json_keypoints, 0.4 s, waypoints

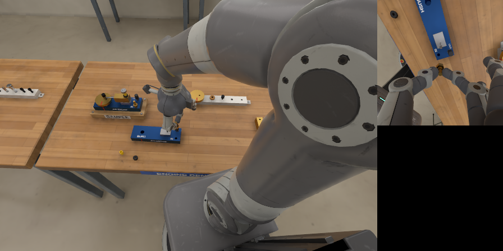R 382 77 148, -1 0 -100, 75 -66 0, 5, tips 0 -15 175, 30 94 176, 0 14 178, -30 95 177. Base. Camera 6 137 720, 51 -15 -85, -28 -96 0
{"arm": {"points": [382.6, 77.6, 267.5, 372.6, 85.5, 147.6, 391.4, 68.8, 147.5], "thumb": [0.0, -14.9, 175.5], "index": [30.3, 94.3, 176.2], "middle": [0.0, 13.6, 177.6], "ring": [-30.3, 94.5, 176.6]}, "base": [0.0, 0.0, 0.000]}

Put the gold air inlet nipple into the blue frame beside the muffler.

{"arm": {"points": [380.4, 82.4, 218.1, 372.6, 88.6, 98.1, 388.2, 76.1, 98.1], "thumb": [0.0, -4.6, 171.6], "index": [30.3, 94.5, 175.8], "middle": [0.0, -1.0, 171.1], "ring": [-30.3, 94.4, 176.7]}}
